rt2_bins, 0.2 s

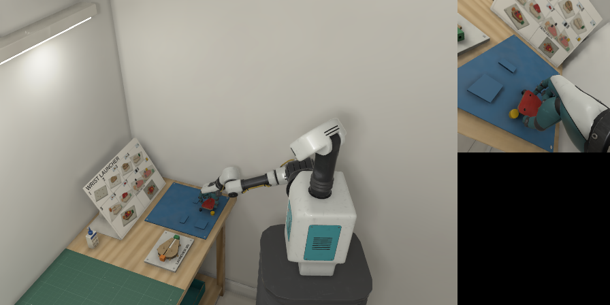R 360 -556 41, 1 -1 -100, 94 -34 1, 35, tips 15 13 124, 15 81 126, 6 44 63, -10 41 57, -22 42 51. Base. Camera 251 935 1450, 1 -80 -59, -100 -2 1

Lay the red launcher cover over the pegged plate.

0 148 161 131 128 128 126 203 128 128 128 128 128 128 128 128 128 128 128 128 128 128 127 128 128 128
